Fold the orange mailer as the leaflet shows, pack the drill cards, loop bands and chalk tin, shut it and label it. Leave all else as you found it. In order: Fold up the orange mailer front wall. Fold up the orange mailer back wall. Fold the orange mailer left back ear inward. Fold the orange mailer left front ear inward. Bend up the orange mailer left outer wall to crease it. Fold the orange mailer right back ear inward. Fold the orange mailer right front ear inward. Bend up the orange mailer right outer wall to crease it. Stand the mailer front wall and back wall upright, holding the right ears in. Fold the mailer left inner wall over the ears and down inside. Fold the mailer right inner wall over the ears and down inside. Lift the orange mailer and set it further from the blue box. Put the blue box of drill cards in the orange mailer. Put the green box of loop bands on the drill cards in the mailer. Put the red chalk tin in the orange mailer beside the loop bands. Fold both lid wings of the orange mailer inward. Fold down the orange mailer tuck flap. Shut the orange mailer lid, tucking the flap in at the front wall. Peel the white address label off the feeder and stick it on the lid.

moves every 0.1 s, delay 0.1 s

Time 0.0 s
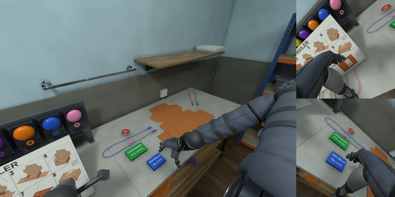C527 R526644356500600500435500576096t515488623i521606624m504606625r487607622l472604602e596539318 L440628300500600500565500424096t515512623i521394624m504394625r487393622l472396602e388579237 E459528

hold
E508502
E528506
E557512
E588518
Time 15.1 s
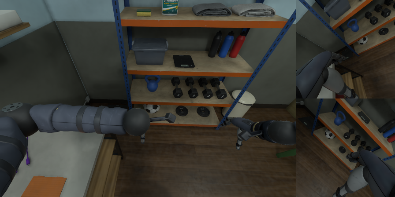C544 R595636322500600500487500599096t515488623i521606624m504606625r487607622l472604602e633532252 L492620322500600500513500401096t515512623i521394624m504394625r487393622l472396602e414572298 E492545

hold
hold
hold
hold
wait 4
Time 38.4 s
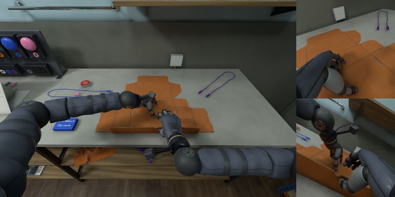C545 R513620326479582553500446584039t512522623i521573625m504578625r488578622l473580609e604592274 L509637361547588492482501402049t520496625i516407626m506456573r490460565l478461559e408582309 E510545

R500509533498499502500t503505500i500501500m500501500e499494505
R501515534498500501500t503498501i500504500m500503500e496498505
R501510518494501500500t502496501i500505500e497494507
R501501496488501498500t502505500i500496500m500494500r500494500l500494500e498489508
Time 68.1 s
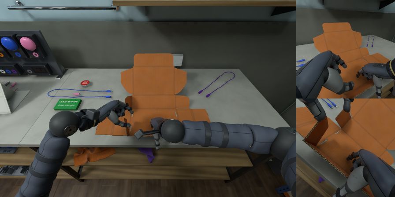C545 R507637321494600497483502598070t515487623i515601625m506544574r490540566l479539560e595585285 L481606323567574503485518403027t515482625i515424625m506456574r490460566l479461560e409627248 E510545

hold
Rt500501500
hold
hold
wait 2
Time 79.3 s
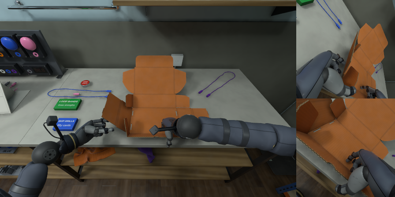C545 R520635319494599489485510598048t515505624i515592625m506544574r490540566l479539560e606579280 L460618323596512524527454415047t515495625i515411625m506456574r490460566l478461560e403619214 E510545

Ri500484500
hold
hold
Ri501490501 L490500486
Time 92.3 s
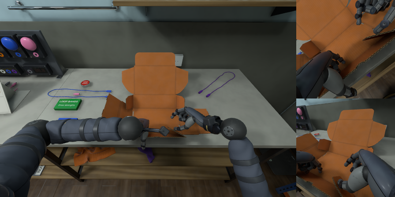C545 R529620327433574505488483598025t515520624i515576626m506543574r491540566l479539560e584629235 L497635318506599489485490402054t515500625i515406626m506456574r490460566l478461560e410597301 E510545

R514476496 Li502496500
R518474502t499498500
R517477502e510493512
R511486502 Li502496499
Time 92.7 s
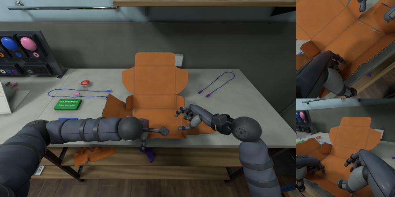C545 R533610323433574506487481597025t516519624i515576626m506543574r491540566l479539560e589627236 L497635318506599489485490402054t515500625i515406626m506456574r490460566l478461560e410597301 E510545

R504496502
hold
hold
hold
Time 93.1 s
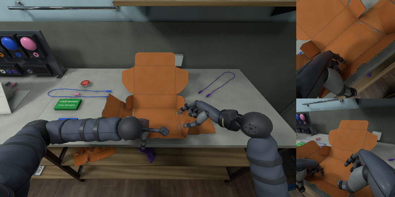C545 R536606323433574506487481597027t515518624i515576626m506543574r491540566l479539560e590626238 L497635318506599489485490402054t515500625i515406625m506456574r490460566l478461560e410597301 E510545

hold
hold
R501502503
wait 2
R500501502
hold
R502496500498501503500t500493500i500507500
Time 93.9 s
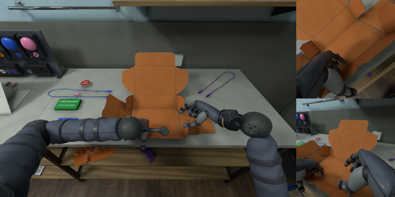C545 R536606324433574506487481597027t515518624i515576626m506543574r491540566l479539560e590626238 L497635318506599489485490402054t515500625i515406625m506456574r490460566l478461560e410597301 E510545

R507487495494505507500t500487500i500513500
R513482491490508510500
R520484491489510511500
R525492493488510511500
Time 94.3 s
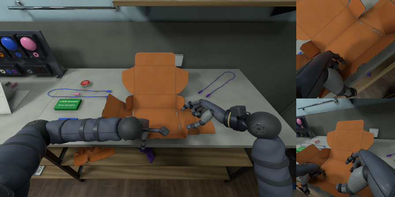C545 R538602322428569505493486599041t515509624i515585626m506543575r491540566l479539560e591626237 L497635318506599489485490402054t515500625i515406625m506456574r490460566l478461560e410597301 E510545

R529500495488509511500
R530506498488509511500
R531509501488509510500
R530513503488508509500e501501490
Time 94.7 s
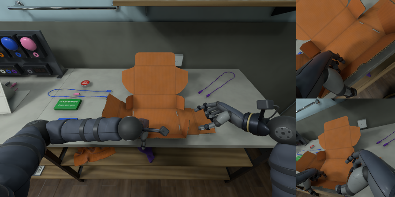C545 R548599318418557505509503600046t515505624i515588626m506543575r491540566l479539560e593626232 L497635318506599489485490402054t515500625i515406625m506456574r490460566l478461560e410597301 E510545

R529516504488509509500
R527518505487509509500 L500506500
R527518505487509508500 L500500500
R526519505487509508500 L502495500499500501500t500504500i501492500
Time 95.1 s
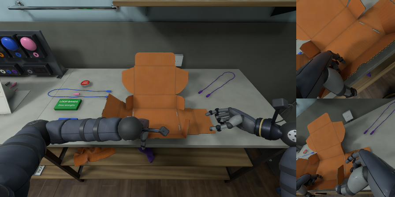C545 R561604318411546508520523595046t515505624i515588626m506543575r491540566l479539560e593626228 L497635318506599489485490402054t515500625i515406625m506456574r490460566l478461560e410597301 E510545

R527518504488509508500 L505492501507500499500
R527516503489508507500 L506491500514500497500i499500500
R526516503489508506500 L506491499517499497500i499504501e504503500
R523518504488509506500 L507493500517499497500i499503500e506503501
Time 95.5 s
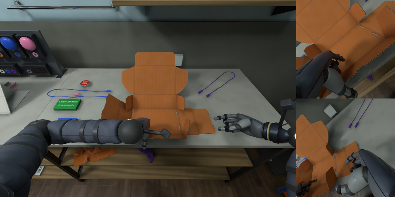C545 R574612320407535512529546584046t515505624i515588626m506543575r491540566l479539560e595625225 L498633318507600498485499401062t515504625i516398625m506456574r490460566l478461560e411598301 E510545

R520520505488509506500 L507493501517500497500
R515521505488508506500 L506493501517500497500
R509521503489508506500 L506494500517499496500
R504521502490507506500 L507494500517499496500
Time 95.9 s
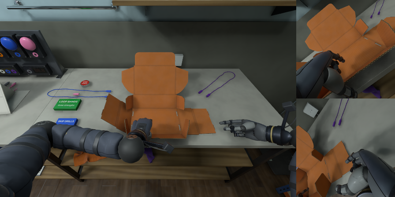C545 R582620322406529519533563571046t515505624i515588626m506543575r491540566l479539560e596625225 L501629319512596524487525404061t515504625i515402625m506456574r490460566l478461560e413599301 E510545

R500521502491506505500 L507494501517499497500
R499517502493505504500 L506494503514499498500e507503502
L503492508506500499500
R500502500 L500489511498500500500
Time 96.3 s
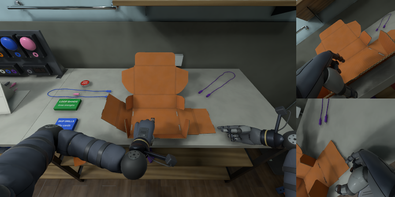C545 R583628323406524524534574558046t515505624i515588626m506543575r491540566l479539560e594626225 L504626321516587546490548413061t515504625i515402625m506456574r490460566l478461560e417602300 E510545

L499486511493500500500
L500485510490500500500
L500484510489500500500
L500487507491500500500
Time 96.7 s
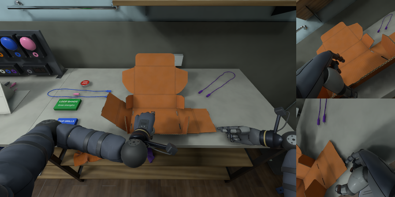C545 R583629323406524524534574558046t515505624i515588626m506543575r491540566l479539560e594626225 L504621325516591539490541409061t515504625i515402625m506456574r490460566l478461560e416599303 E510545

L500493503
L500498500499500500500
L500500500
hold
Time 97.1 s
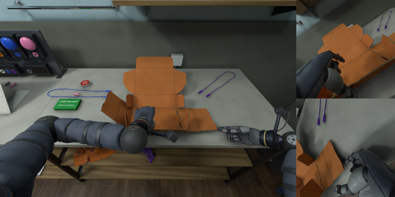C545 R583629323406524524534574558046t515505624i515588626m506543575r491540566l479539560e594626225 L504617326516594532490533406061t515504625i515402625m506456574r490460566l478461560e416596304 E510545

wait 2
R500499499 L499500499
L499500498
R500499499
hold
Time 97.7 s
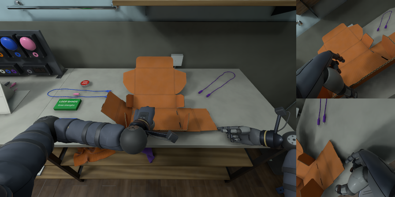C545 R583629323406524524534574558046t515505624i515588626m506543575r491540566l479539560e594626225 L504617326516594532490533406061t515504625i515402625m506456574r490460566l478461560e416596304 E510545

hold
R491502500
R483503499 L500501500501500500500
R481502499 L500507496505500500500e500502498
R483500500 L500514492509500500500e500507495
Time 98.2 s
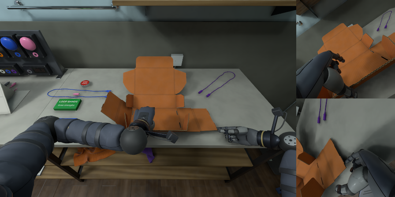C545 R580629323406524524534574558046t515505624i515588626m506543575r491540566l479539560e592627224 L504617326516593532490534406061t515504625i515402625m506456574r490460566l478461560e416597304 E510545

R489498499503501500500 L500517491512500500500e500511492
R494498498506501500500 L500516491510500500500t500497499i500506500e500511492
R498498498 L498512493500501501500
L495509495489501502500t500496500
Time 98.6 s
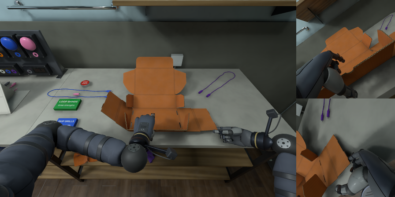C545 R575629322406523526534572561046t515505624i515589626m506543575r491540566l479539560e589629222 L504624323516588545490547412058t515503625i515404625m506456574r490460566l478461560e416601301 E510545

L494508497483500503500t500496501i500505501
L494508497482501503500t500497500i500501500
L494507497483501503500
L493507497483501503500e495492503
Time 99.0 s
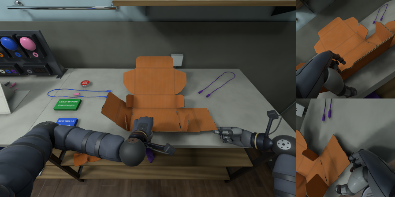C545 R575629322406523526534571561046t515505624i515589626m506543575r491540566l479539560e589629221 L502628321513596526487528405050t515498625i515410626m506456574r490460566l478461560e414600301 E510545

L493508497483501503500e495492503
L494508497482501503500e496494502
L494508497482500503500e497495502
L494509498484500503500
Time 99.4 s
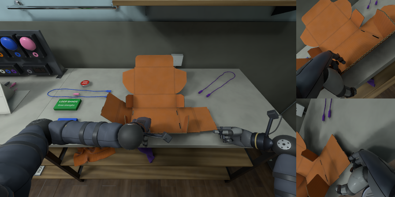C545 R575628322406523526534571561046t515505624i515589626m506543575r491540566l479539560e589629221 L499631318508600500485501401051t515498624i515409625m506456574r490460566l478461560e411597302 E510545

L496513499490501502500
R498498500502500500500 L499515499
R492486499508500500500 L500511498
R484475498513500501500i499500500e483507494 L499510498
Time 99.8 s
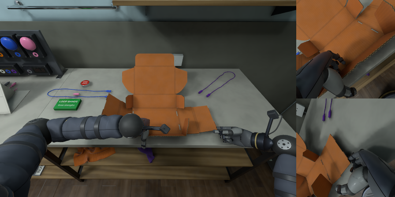C545 R574628322406522527534570562046t515505624i515589626m506543575r491540566l479539560e589629221 L497635318506599486485487402050t515498624i515409625m506456574r490460566l478461560e410596302 E510545

R475474500515499502500 Li500499501
R468478502515498501500
R462486504514496501500
R460492506513493500500i501498500 Li501498500
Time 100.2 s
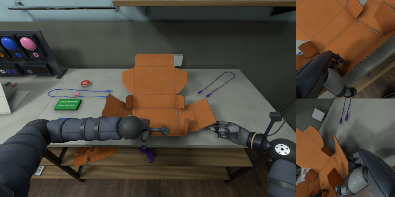C545 R565618322406515530533556576047t515505624i514590625m506544575r491540566l479539560e580632220 L497635318506599488485489402050t515498624i514409625m506456574r490460566l478461560e410597302 E510545

R460499508512490498500
R462505509511488497500t500502500e501500504
R466510509510488498500t500501500e505499505
R470512509507489498500i501499500
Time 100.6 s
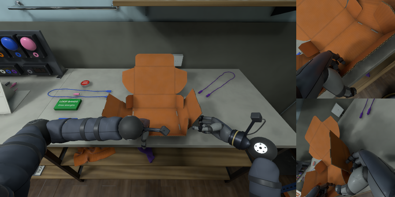C545 R548616325403513519523540589046t515505624i515589625m506543575r491540566l479539560e576633221 L497635318506599488485489402051t515498624i515409625m506456574r490460566l478461560e410597302 E510545

R471509509497493499500i500499500 Li501498500
R476505509490497499500
R495502503498500500500
R515499496508502501500t500499500i500503500 Li502498501
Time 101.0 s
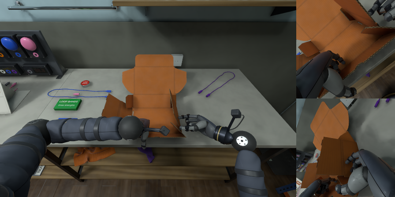C545 R536619327402515508514540591044t515506624i515586625m506543575r491540566l479539560e575633226 L497635318506599488485489402051t515498624i515408625m506456574r490460566l478461560e410597302 E510545

R528495492504506502500i500503500
R534492493495509502500i500502500
R540496494490510502500 Li501497500
R543502496491509503500
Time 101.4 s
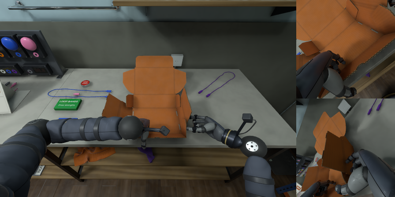C545 R546617325402513517521538590046t515505624i515589625m506543575r491540566l479539560e578633221 L497635318506599488485489402051t515498624i515408626m506456574r490460566l478461560e410597302 E510545

R529503498495506502500
Ri500499500
R500501502499500500500
hold
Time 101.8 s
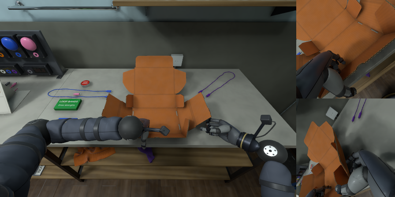C545 R558617323404512525528545585047t515505624i515589625m506543575r491540566l479539560e582632217 L497635318506599488485489402051t515498624i515408626m506456574r490460566l478461560e410597302 E510545

R502501500 Lt500498500i501500499
R511501487 L500510501495500502500t500493500i500502500
R521500477501499499500e506497479 L501509503494500502500t501481500i501515501m500500497r500499498l501500498
R526492488506495497500 L501509502493500502500t502468496i502529498r500500497l501500497
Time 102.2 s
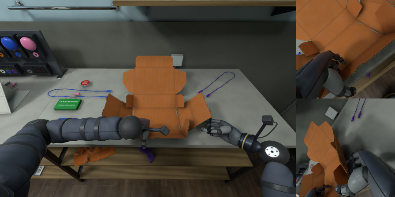C545 R560617321404512524527546584046t515505624i515589625m506544575r491540566l479539560e583631215 L497635318506599488485489402047t515495624i515410625m506456574r490460566l478461560e410597302 E510545

R525483507511490496500 L500509502492500502500t502470495i503531496m500500497r500500497
R523480516513487495500 L500509501492500502500i503528495m500500497r500500497l501500497
R519480516513487495500 L500507501494500501500t500496499i501510498m500500497l500500498
R513480514514487494500 L500505500495500501500t499506502i500502500m500500499r499500500l500500499
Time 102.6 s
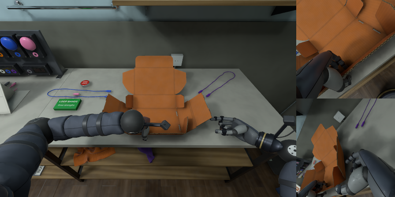C545 R570612319402515514519533593046t515505624i515589625m506544575r491540566l479539560e590628219 L497635320505598481486482403004t517464620i517433624m506456570r490460562l479461556e411596302 E510545

R508482514514488494500 L500505499496500501500t499513503i499495501m500500503r500500502l500500502
R502485515513488495500 L501506501497500501500t498519503i498488502m500500505r500499504l500500503
R496487515513487495500 L501506502497500501500t499512502i498491502l500500504
R492488514513487494500 L500506502497500501500t499509501i498487502r500500502l500500502
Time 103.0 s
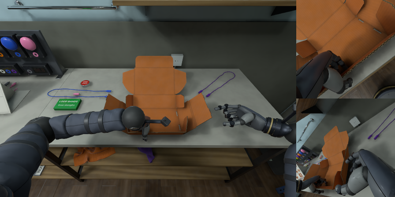C545 R574604325403522499502512599046t515505624i515589625m506544575r491540566l479539560e597624232 L498636321504597477486478403016t516476623i516434623m506457572r490460563l479461557e412596303 E510545

R488490514513488494500 L500506503t500502501i498487503m500500501r500501501l500500501
R485492514513488495500 L500506504498500501500t500500501i498485503
R484493514513487495500 L500506505497500501500t501492500i499493503
R483494514513487495500 L500506505t501488498i500498501m500500499r500500499l500500499
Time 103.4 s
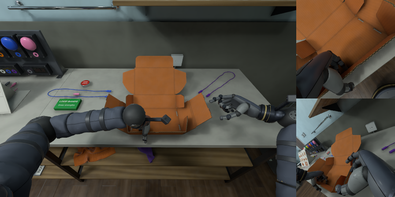C545 R569600331406532486483492598046t515505624i515589625m506544575r491540566l479539560e597620245 L498636322504597475486476404024t515485625i516436623m506457574r490460566l479461559e412595304 E510545

R483495514513488494500 L500506505498500501500i500498501m500500498r500500498l500500498
R484496514514488494500 L500506505498500501500t500494499i499497501m500500497
R485496513514488494500 L501506505t499498500i499497501r500499498
R486497512513488494500 L501506504498500500500
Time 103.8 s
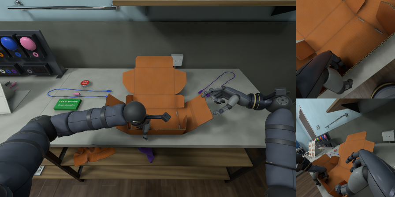C545 R562597336413544476463475589046t515505624i515589625m506544575r491540566l479539560e595616257 L498636323503596472486473405012t516476623i517440623m506457572r490460564l478461558e413595304 E510545

R488498512513489494500 L500505504t500498500i499494502
R489499512514489495500 L500505504498500501500t501496500i500495502
R490500511514488494500 L500506505t501495499l501499499
R491500511514489494500 L500506505t501490499i500500501m500500499r500500499
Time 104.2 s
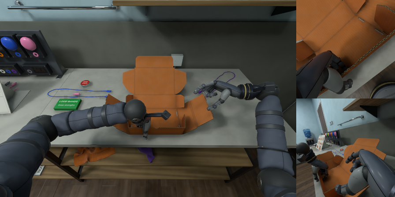C545 R557597340423557472445462575046t515505624i515589625m506544575r491540566l479539560e593610267 L498636324503595470486471405011t515475624i517442622m506457571r490459563l478461557e413595305 E510545

R491500511515489494500 L500505504499499501500t501490499i500501501
R492501511515489494500 L500505504498499501500
R493501511514489493500 L500506504t500501500i499494502
R494501511514489493500 L500507502
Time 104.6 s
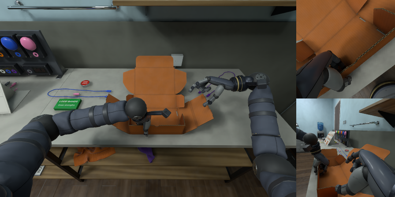C545 R554597345433570474430454554046t515505624i515589625m506544575r491540566l479539560e591604275 L499636325503595469486470406000t516467623i518446622m506457570r490459562l479460556e414595305 E510545

R495500510514490493500 L500508501t500502500m500500501
R496500510514490493500 Lr500500501
R496499510515489493500
R497499511515489493500
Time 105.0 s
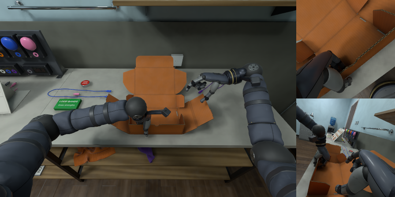C545 R552598349445581480418453532046t515505624i515589625m506544575r491540566l479539560e589597282 L499637326503595469486469406003t516470623i518447621m506457571r490459562l479460556e414595305 E510545

R499499510514490493500
R500499510514490493500
R501499510514490493500
R501499510514490492500e504483506
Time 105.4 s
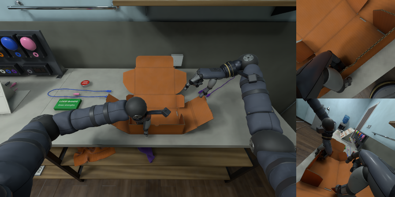C545 R551597353457590491410458508046t515505624i515589625m506544575r491540566l479539560e587590287 L499637326503595469486469406003t516470623i518447621m506457571r490459563l479460557e414595305 E510545

R502500509514490492500e505484506
R503500509514489492500e502486505
R503500509513490493500
R502500506508494495500
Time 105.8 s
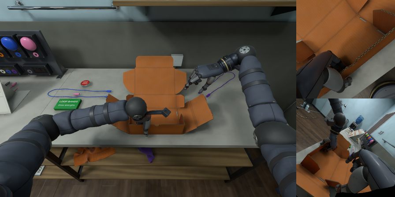C545 R552597358468595505406470485046t515505624i515589625m506544575r491540566l479539560e588583290 L499637326503595469486469406003t516470623i518447621m506457571r490459563l479460557e414595305 E510545

R501501503
hold
hold
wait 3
R500502502
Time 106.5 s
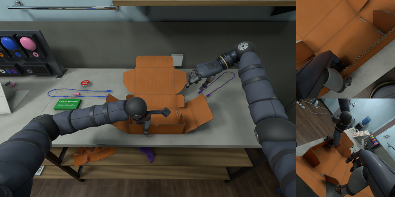C545 R553597359472596510406475478046t515505624i515589625m506544575r491540566l479539560e588581290 L499637326503595469486469406003t516470623i518447621m506457571r490459563l479460557e414595305 E510545

hold
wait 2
Rt500499500i500501500
Rt500496500i501505500m499501511r499499505l500499501
Rt500490500i503511500m499509531r499501524l501496512
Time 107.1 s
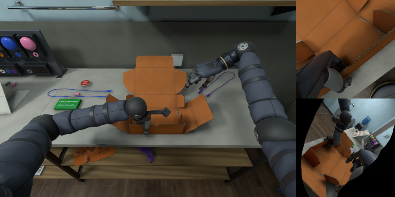C545 R553597359472596510406475478047t515505624i515589625m506544575r491540566l479539560e588581290 L499637326503595469486469406003t516470623i518447621m506457571r490459563l479460557e414595305 E510545

Rt500486499i505513499m498538546r496528550l499509537
Rt500488499i505508500m499559536r497556548l495541546
Rt500493499i502504500m499550516r498556526l491563528
Ri501503499m500524501r501537504l494552503
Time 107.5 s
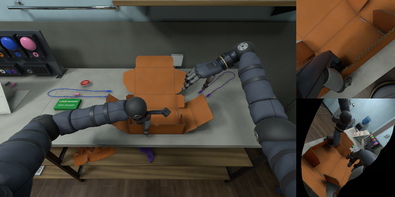C545 R553597359472596510406475478093t515489623i521604625m504591626r487580623l476563608e588581290 L499637326503595469486469406003t516470623i518447621m506457571r490459563l479460557e414595305 E510545

Rm500508499r501518498l499522495
Rl500508496
R500503502t500508501i500494500m500491500r500491499l500483504
R499506502t500511501i500490500m500488500l500495502
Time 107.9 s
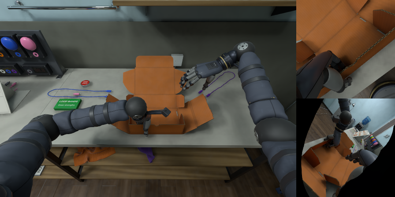C545 R553597359472596510406475478096t515488623i521602626m504605625r488605622l472600604e588581290 L499637326503595469486469406003t516470623i518447621m506457571r490459563l479460557e414595305 E510545

R498508502t500514501i500490500m500488500r500489500l500496503
R498508502t500512500i500490499m500488500r500488500l500494502
R498509501t500512500i500489500m500488500r500488500l500489502
R498509501t500512500i500489500m500488500r500488500l501493501
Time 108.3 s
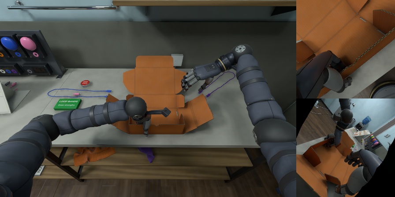C545 R552600360472596510406475478067t515505624i521587625m504587625r488587622l472587609e588582290 L499637326503595469486469406003t516470623i518447621m506457571r490459563l479460557e414595305 E510545

R498508502t500506500i500498500m500499500r500495500
R498508502500500501500t501519498i500491499m500496499r500497500l500497500
R498509502t500503500i500497500m500497500
R499509502t500513498i500491499m500493499
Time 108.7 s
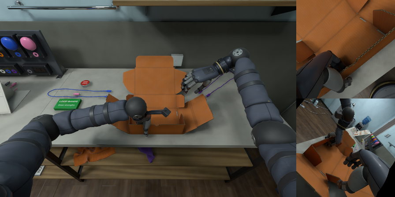C545 R551603360472595510406474478042t516521624i521577625m504580625r488579622l472581610e587584290 L499637326503595469486469406003t516470623i518447621m506457571r490459563l479460557e414595305 E510545

R499508502t499494500i500502500m500499500r500499500
R498507501
R498507501t500492501m500502501
R499508502
